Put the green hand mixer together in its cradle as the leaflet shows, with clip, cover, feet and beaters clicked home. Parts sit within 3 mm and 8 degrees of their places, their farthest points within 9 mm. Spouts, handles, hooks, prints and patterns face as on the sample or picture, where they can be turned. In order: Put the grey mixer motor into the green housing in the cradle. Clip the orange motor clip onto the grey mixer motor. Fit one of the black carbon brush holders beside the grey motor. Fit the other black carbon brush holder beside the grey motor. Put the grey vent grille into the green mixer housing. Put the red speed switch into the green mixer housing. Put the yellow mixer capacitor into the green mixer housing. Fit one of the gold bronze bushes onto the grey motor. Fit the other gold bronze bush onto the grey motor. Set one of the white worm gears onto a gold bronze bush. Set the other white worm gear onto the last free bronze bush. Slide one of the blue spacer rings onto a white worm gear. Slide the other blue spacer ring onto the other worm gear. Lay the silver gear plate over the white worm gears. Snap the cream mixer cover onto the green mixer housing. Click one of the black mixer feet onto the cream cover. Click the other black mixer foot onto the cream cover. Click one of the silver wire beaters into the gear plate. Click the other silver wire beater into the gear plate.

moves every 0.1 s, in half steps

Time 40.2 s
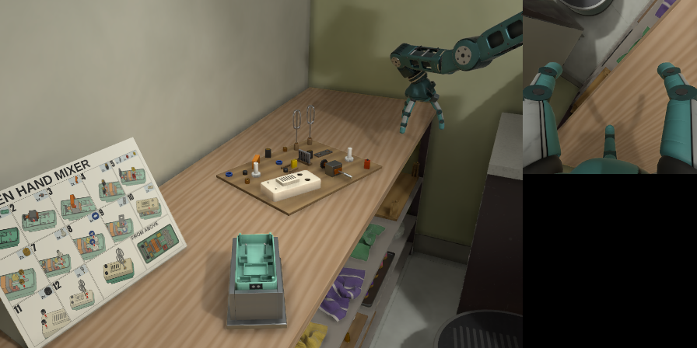C526 R633648646500600500404500529148t500416653i573542653m427542653e651577596

hold
R496496504t500506500i495497500m505497500
R493488512t500512500i490494500m510494500
R491480517t500511500i490494500m510494500
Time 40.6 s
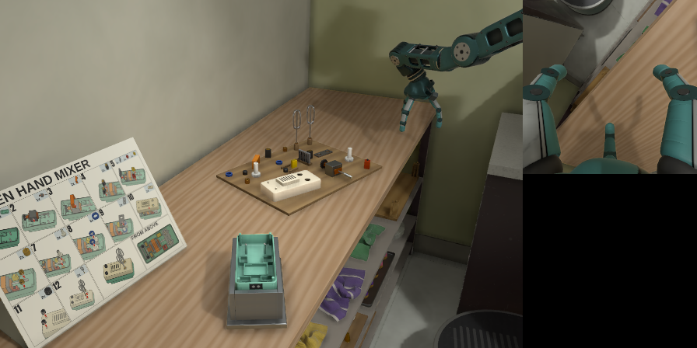C526 R633647647500600500404500529139t500422653i568539653m432539653e650575597

R491478517t500509500i491495500m509495500
R497482516500492500500t500506500i491495500m509495500
R507488516500482500500t500505500i491495500m509495500
R519494511500474500500t500505500i491495500m509495500
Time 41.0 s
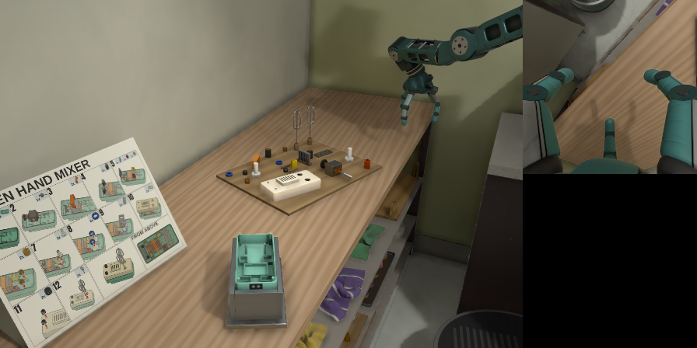C526 R633643651500600500402500521112t500433653i555532653m445532653e649571600

R526498504500468502500t500507500i491495500m509495500
R532500498500466500500t500508500i491495500m509495500
R533502490500468500500t500508500i490494500m510494500
R537502482500468500500t500508500i490494500m510494500
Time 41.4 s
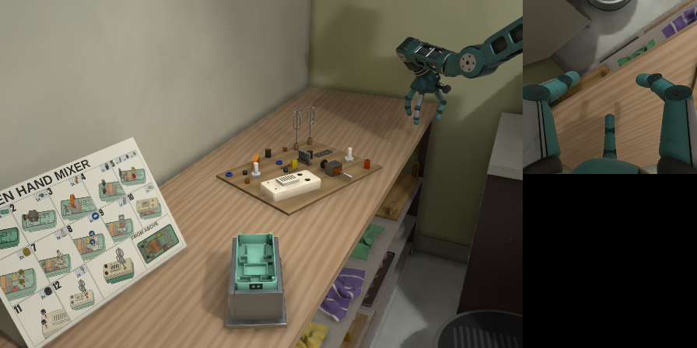C526 R639643650499600500400499498089t500442653i544525653m456525653e654582594

R542502471500468500500t500508500i496498500m504498500
R544500465502468500500t500508500i496498500m504498500
R544498461502468500500t500508500
R540500463500468498500t500504499i492495498m508495498
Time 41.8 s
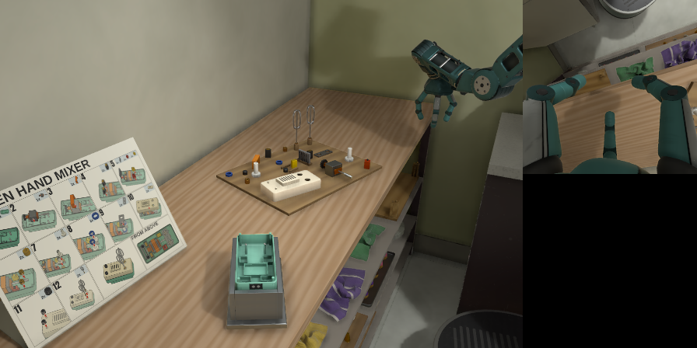C526 R648643642499600500403499474076t500452653i539523653m461523653e662595582

R534502468500472498500t500519496i474485492m526485492
R525512478500480500500t500502500i499499500m501499500
R513524489500490500500t500499501i507504502m493504502
R504530498
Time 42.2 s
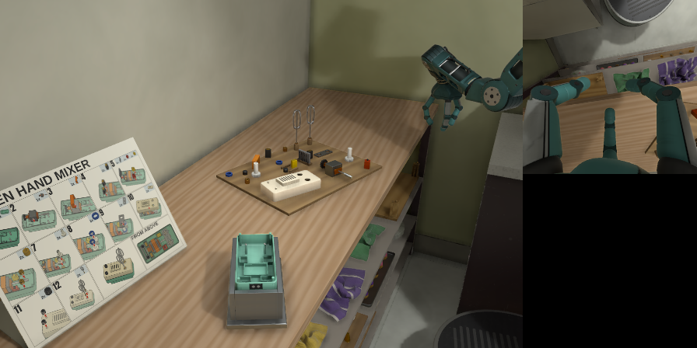C526 R653646638500600500407500463059t500458652i531518652m469518652e667600575

R498528500t500498500i507504501m493504501
R498520500
R500510500
hold
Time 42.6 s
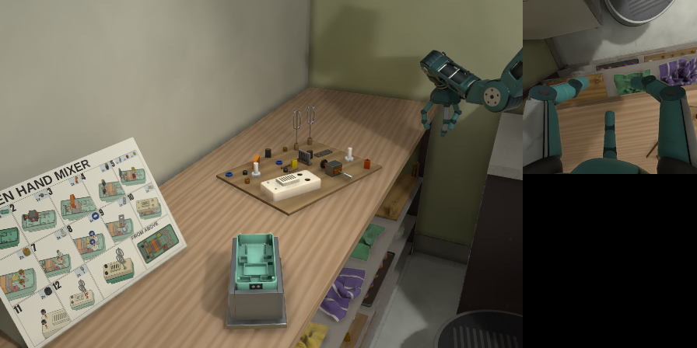C526 R653650639500600500407500463071t500456652i538522653m462522653e667601574

R500500498
hold
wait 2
B500500505
B501500513
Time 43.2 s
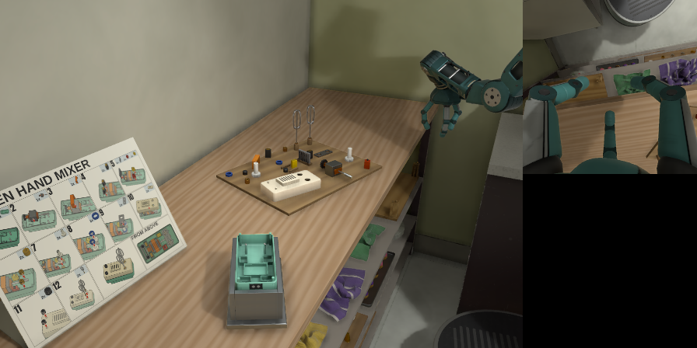C526 R652650638500600500407500463071t500456652i538522653m462522653e667601574

B502500524
R498500500500498500500 B503500533
B503500542
R498500498 B503500550
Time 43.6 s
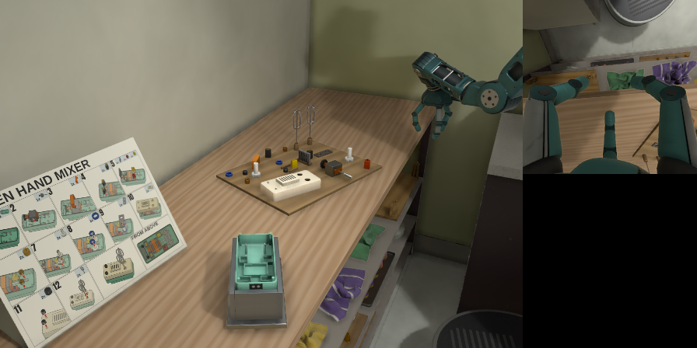C526 R644650635500600500410500455071t500456652i538522653m462522653e663601571

B504500557
B505500563
B505500569
R498500498 B505500575
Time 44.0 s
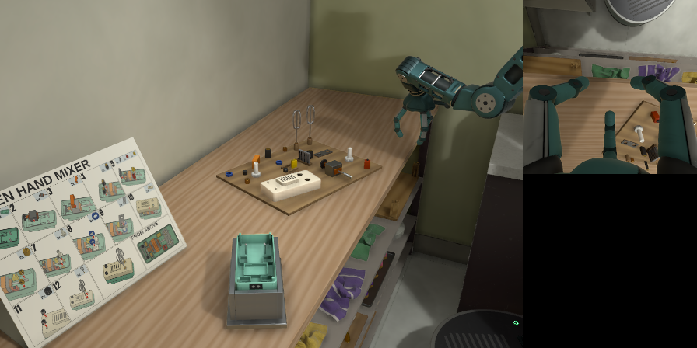C526 R623650621500600500421500439071t500456652i538522653m462522653e655601563

B506500579
B506500583
B506500584
B506501586
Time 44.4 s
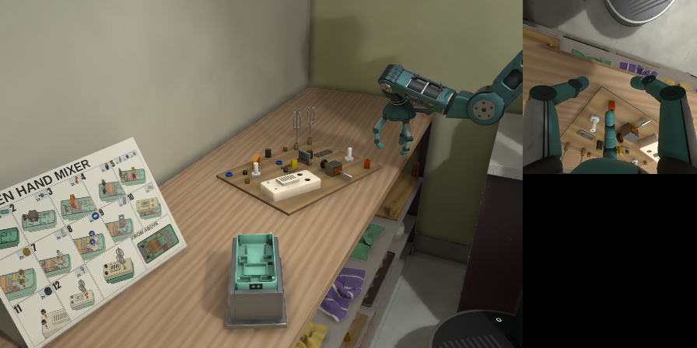C526 R605650602500600500435500424071t500456652i538522653m462522653e647601550

B507501586
B507501586
B506500583
B506500580
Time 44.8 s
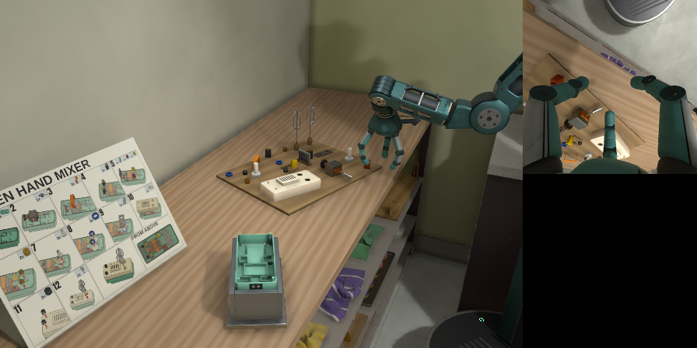C526 R586650572500600500458500409071t500456652i538522653m462522653e641601535

B505500576
B505500572
B505500566
B505500559
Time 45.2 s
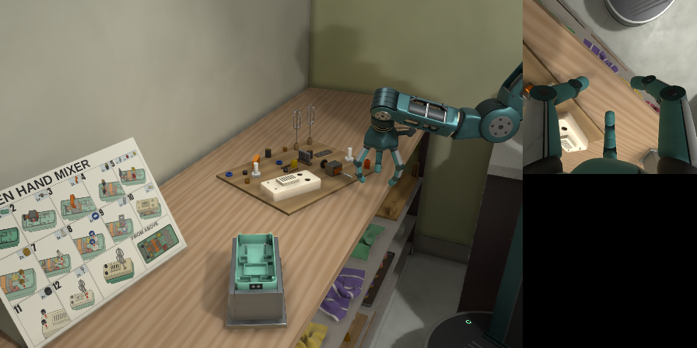C526 R579650546500600500478500402071t500456652i538522653m462522653e640601522

B504500551
R500500502 B503500543
B503500534
B502500526
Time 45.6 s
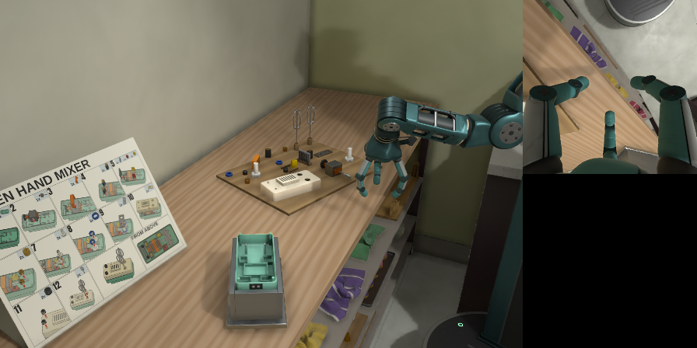C526 R576650530500600500491500400071t500456652i538522653m462522653e640601514

B501500517
R500500502
B503500496
B508500485
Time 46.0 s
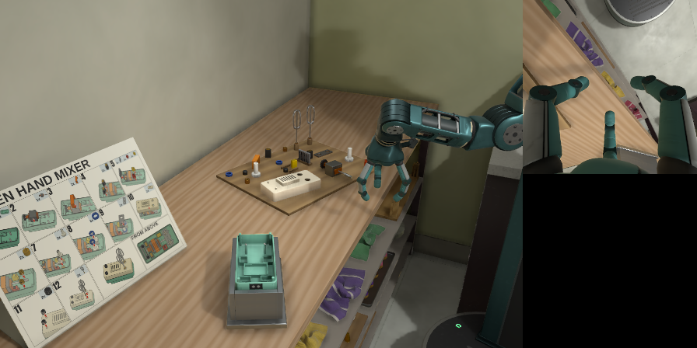C526 R576650526500600500494500400071t500456652i538522653m462522653e641601512

R498500500 B515500473
B521499462
R496502498 B528499452
R498502500500502500500 B533499444
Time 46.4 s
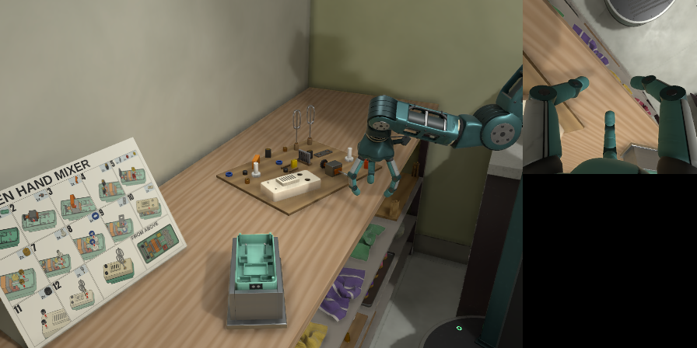C526 R571650533500600500484500401071t500456652i538522653m462522653e633601512

B537498437
B540497428
B544497423
R498500502 B546497422
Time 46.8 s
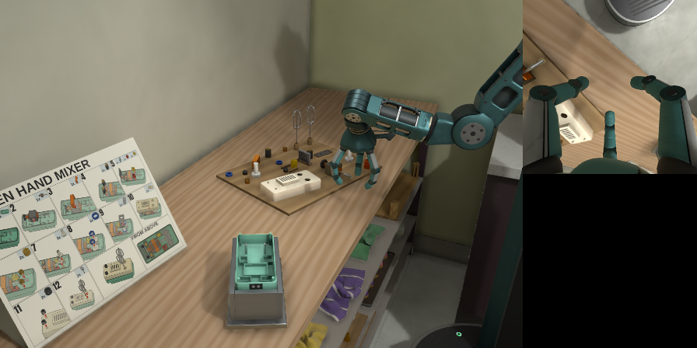C526 R562650547500600500464500407071t500456652i538522653m462522653e619601514

B547497419
B547496417
B547496418
B545497422
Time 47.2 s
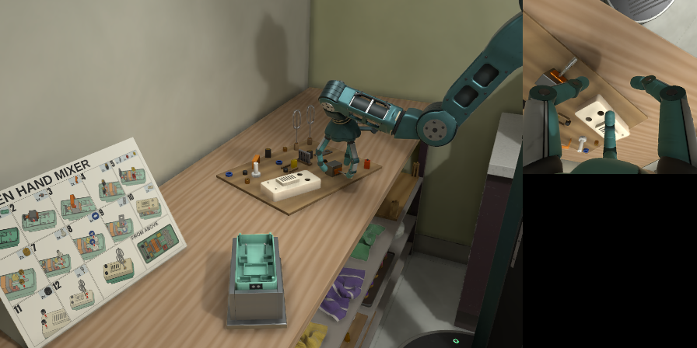C526 R555650566500600500442500418071t500456652i538522653m462522653e603601520

B542497428
B539497432
B534498440
B529498450
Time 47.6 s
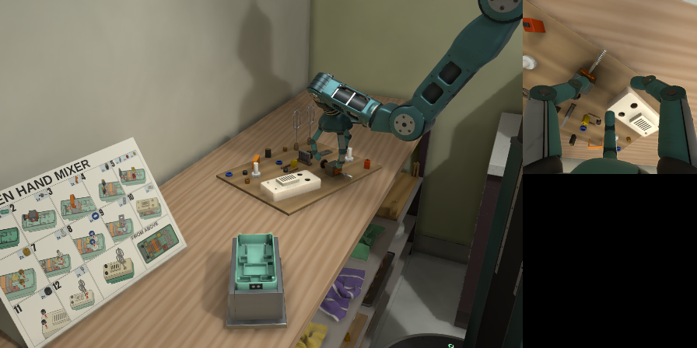C526 R553650582500600500427500431071t500456652i538522653m462522653e590601528

R502500500 B524498459
R502500498 B518499469
B512499481
B505499491
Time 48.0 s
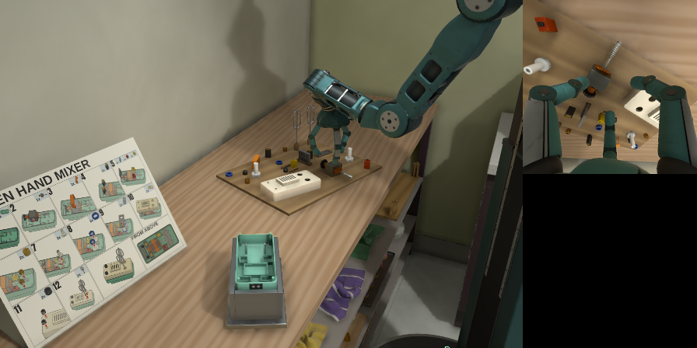C526 R552650590500600500421500438071t500456652i538522653m462522653e585601532

R502498498
hold
hold
hold
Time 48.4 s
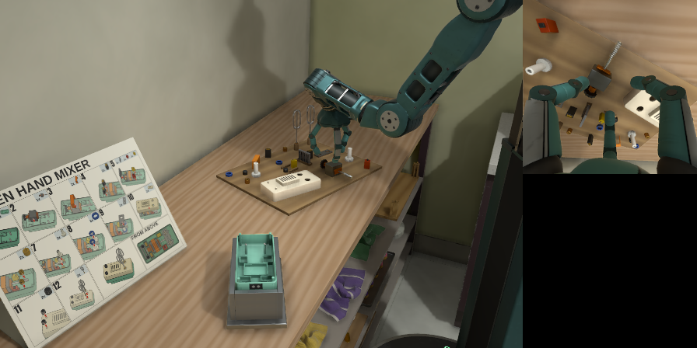C526 R553650590500600500421500439071t500456652i538522653m462522653e585601532

hold
hold
hold
hold
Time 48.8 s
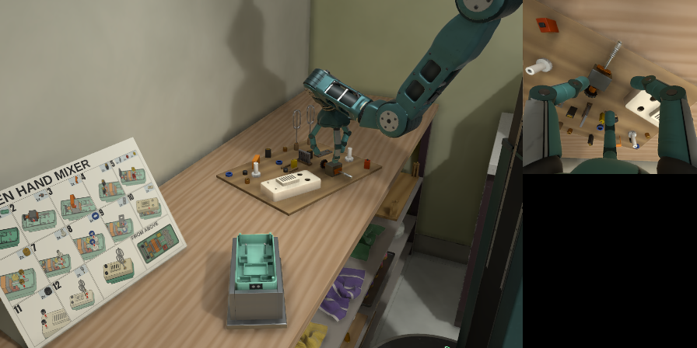C526 R553650590500600500421500439071t500456652i538522653m462522653e585601532

R500498500 B500500500
R500496500
R500494500
hold
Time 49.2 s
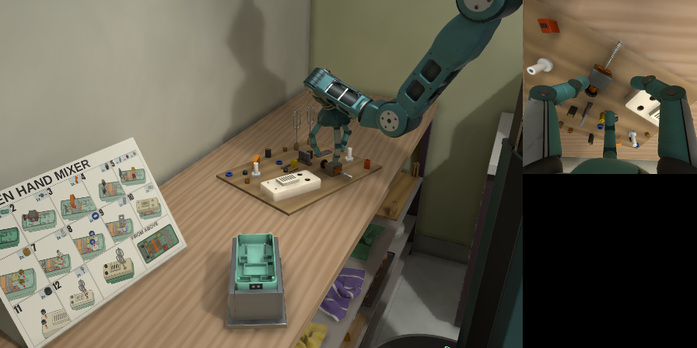C526 R553649590500600500421500439071t500456652i538522653m462522653e585601532

R502498502
R502500506
R503502508
R503506510500502500500
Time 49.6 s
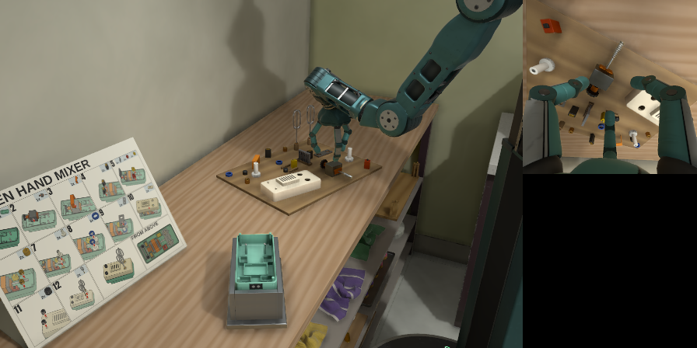C526 R553649591500600500421500439071t500456652i538522653m462522653e585601533

R503506510
R503506510
R503506508
R502506506
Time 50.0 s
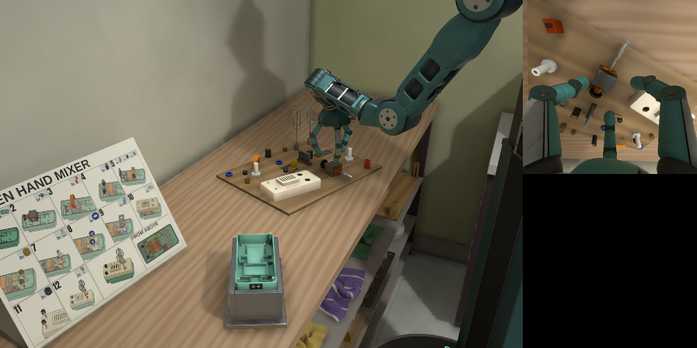C526 R554651593500600500420500440071t500456652i538522653m462522653e585600534

R500506504
R500506502
R500508500
R500506500
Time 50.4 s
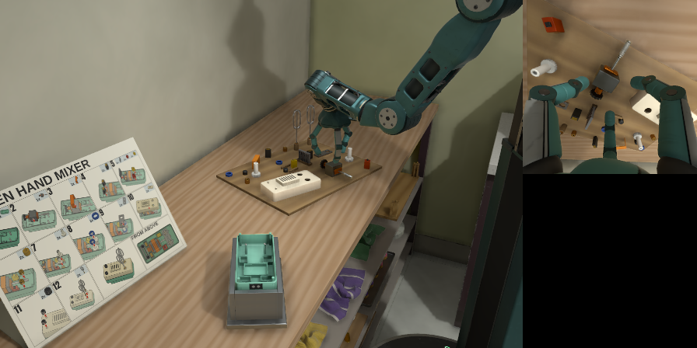C526 R554652593500600500420500440071t500456652i538522653m462522653e585600534

R500504500
hold
hold
hold
R500512500500502500500
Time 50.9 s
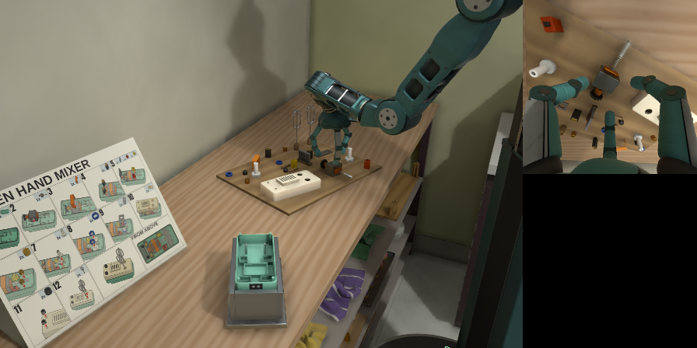C526 R554653593500600500420500440071t500456652i538522653m462522653e585600534

R500524500
R502532500
R500532500
R500532498
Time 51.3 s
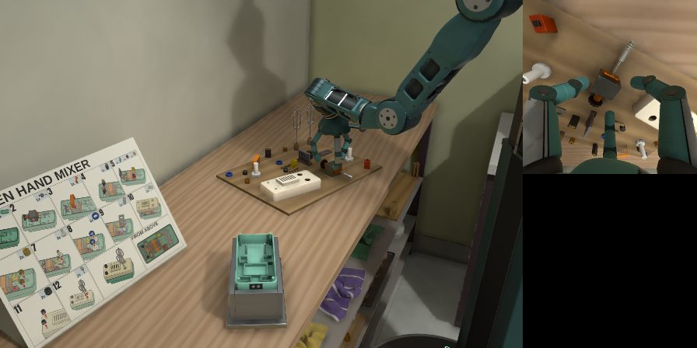C526 R554658593500600500420500440071t500456652i538522653m462522653e585600534

R500526498
R500516500
hold
R500500500
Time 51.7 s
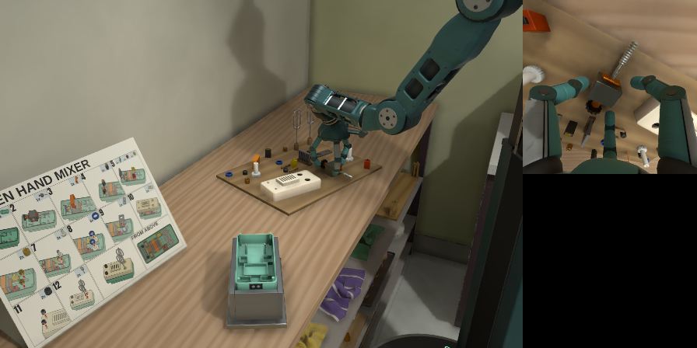C526 R554662593500600500420500440071t500456652i538522653m462522653e584600534

Rt500503500i497498500m503498500
Rt500505500i495497500m505497500
hold
Rt500505500i495497500m505497500
Rt500505500i495497500m505497500
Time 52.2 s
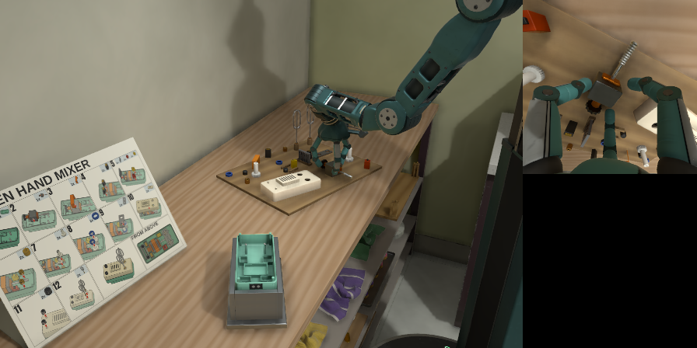C526 R554662593500600500420500440061t500461652i533519653m467519653e585600534

Rt500505500i495497500m505497500
Rt500499500i495497500m505497500
Ri495497500m505497500
Ri495497500m505497500
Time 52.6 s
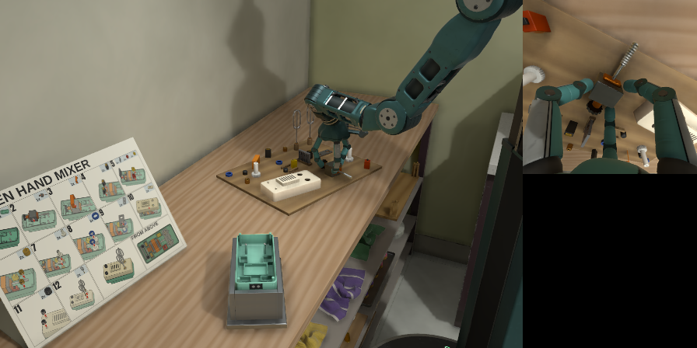C526 R554662593500600500420500440051t500462652i527516653m473516653e585600534

Ri495497500m505497500
Ri498499500m505497500
Rt500504499i495497498m505497498
Rt500513497i485491493m515492493
Rt500522493i474485485m525485485
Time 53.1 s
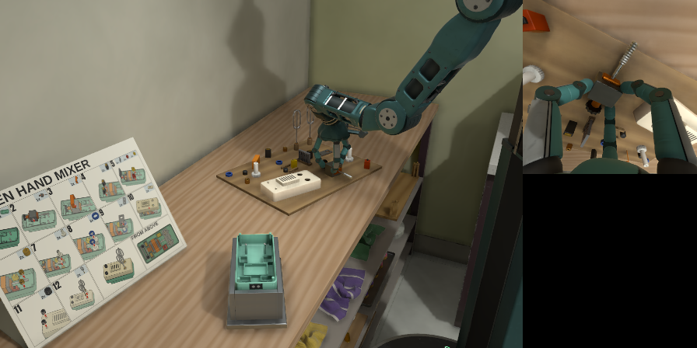C526 R554663593500600500420500440043t500463652i523514652m477513652e585600534

R500498500t500527489i468481479m532482479
R500486500i469482480
R500472500m530483481
R500462502
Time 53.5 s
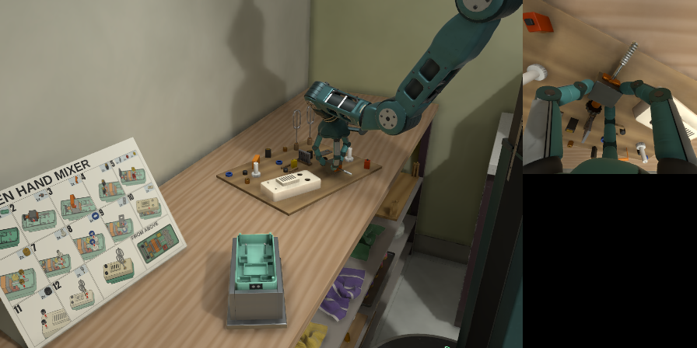C526 R554659593500600500420500440041t500464652i523513652m478513652e585600534

R500464500
R500474500
hold
hold
hold
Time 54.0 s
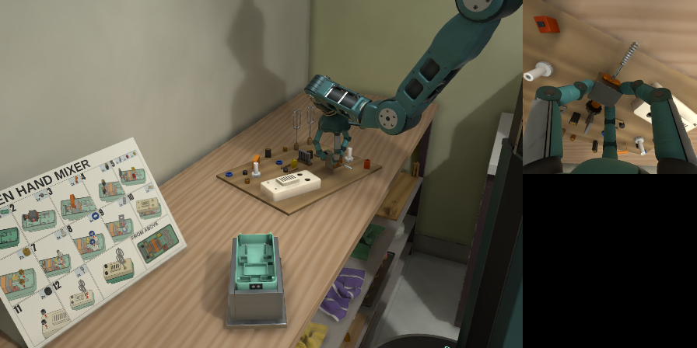C526 R554656593500600500420500440041t500464652i523513652m478513652e585600534

R500486500
R500474500
R498464498500498500500
R493464490500494498500
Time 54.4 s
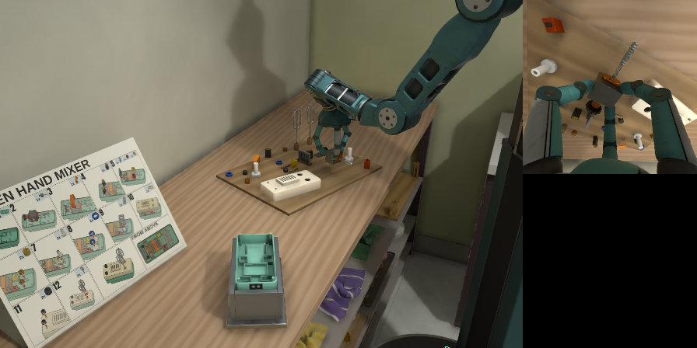C526 R554651593500600500420500440041t500464652i523513652m478513652e584600534

R478466473500482500500
R463474454500472500500
R456478443498464500500
R458480439498462500500
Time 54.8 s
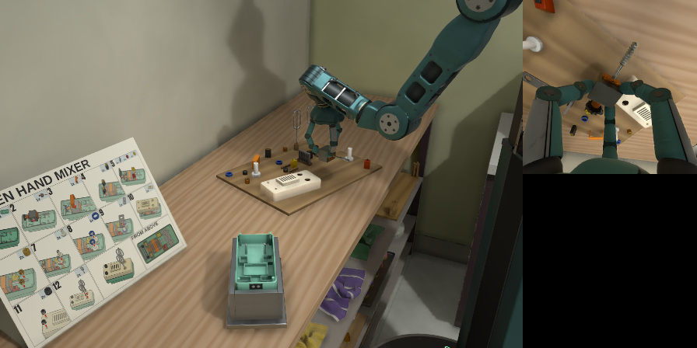C526 R547646585500600499432500427041t500464652i523513652m478513652e584601529

R462480438500462502500
R464482436500462502500
R466482438500462500500
R466484438500462500500
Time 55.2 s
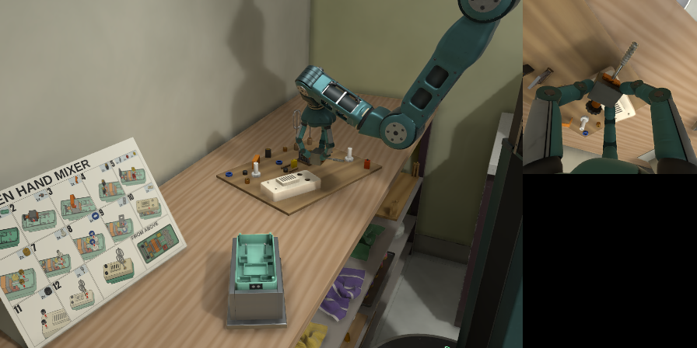C526 R539642571500600500458499409041t500464652i523513652m478513652e584604522

R466484438500462500500
R466484438498460500500
R466484440498460500500
R466484438500462500500
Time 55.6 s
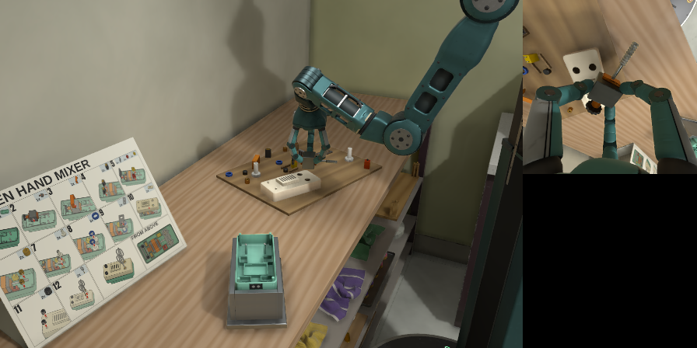C526 R532640560500600499482499402041t500464652i523513652m478513652e585605516

R466486438500462500500
R464486438500462502500
R464488438500462502500
R466488434500462500500
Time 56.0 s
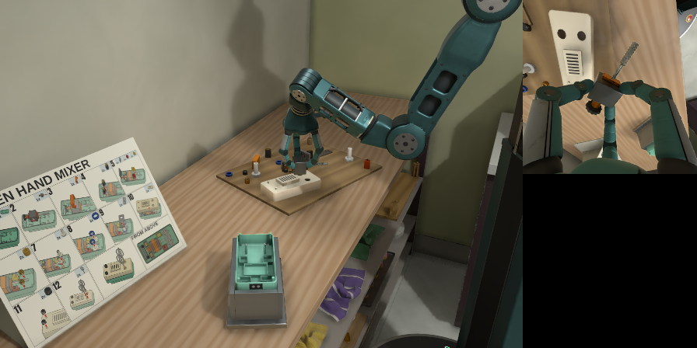C526 R525637547500600499509499400041t500464652i523513652m478513652e584606511

R466488434500462500500
R466488434498462500500
R468488432498462502500i469483481m530484481
R467490430500462502500
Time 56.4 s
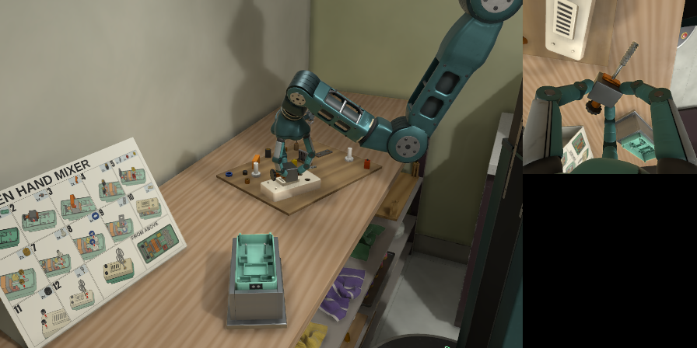C526 R517635531500600499539499408041t500464652i523513652m478513652e583606507

R469492428500462500500
R469490428500462500500
R469490424498462500500t500526489i469484481
R471492422498462502500i469484481
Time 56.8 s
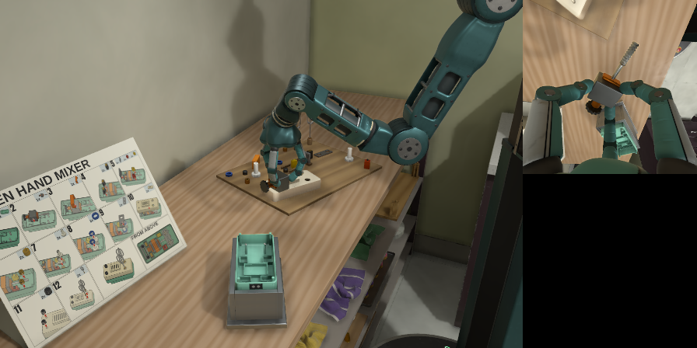C526 R510634515501600499563499422041t500464652i523513652m478513652e581605503

R473492422498460502500i469484481
R473492420500460502500i469484481
R473494418500462500500i469484481
R474496413500462500500i469484481
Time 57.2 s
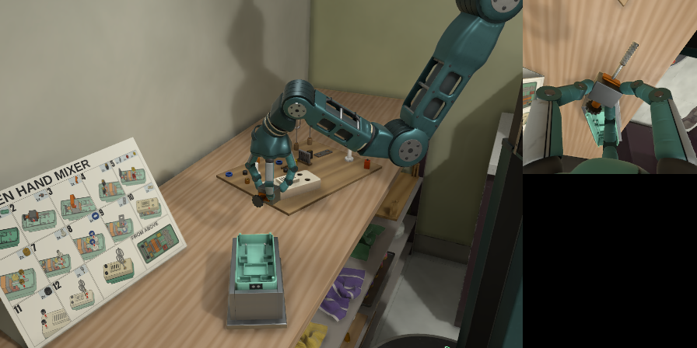C526 R505634500501600500580499441041t500464651i523513652m478513652e578604498

R474494411500462502500i469484481m530484481
R478496409498462502500i469484481
R480496407498462500500i469484481m530484481
R482496405498462500500i469484481m530484481
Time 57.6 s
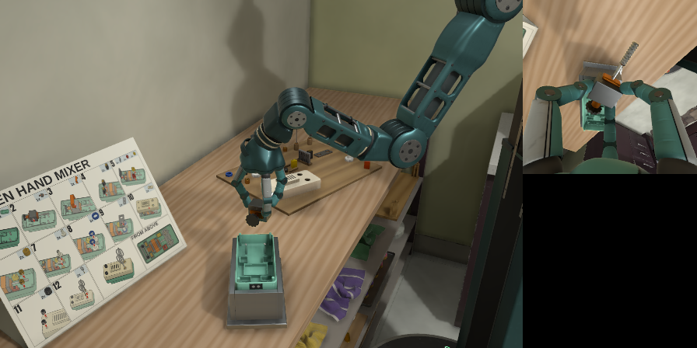C526 R500633479501600500595499468041t500464651i523513652m478513652e575602492

R484496401500462502500i469484481m530484482
R487498399498462502500i469484481m530484482
R493498398498464502500i469484481m530484482
R498500406498466502500i469484481m530484482
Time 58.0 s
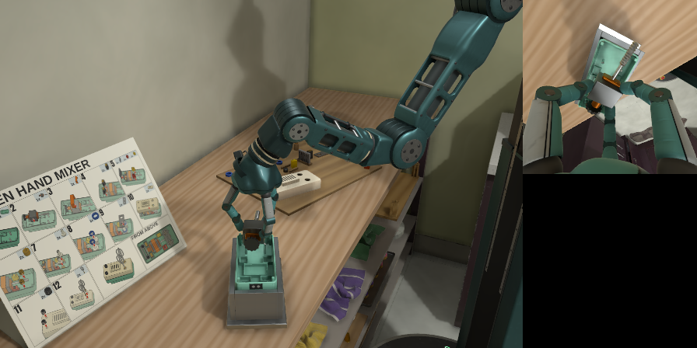C526 R497634461501600500600499491041t500464651i523513652m478513652e572598484

R500506436498476502500i469484481m530484482
R502514470i469484481m530484482
R502518494498498500500i469484481m530484482
R500516500i469484481m530484482
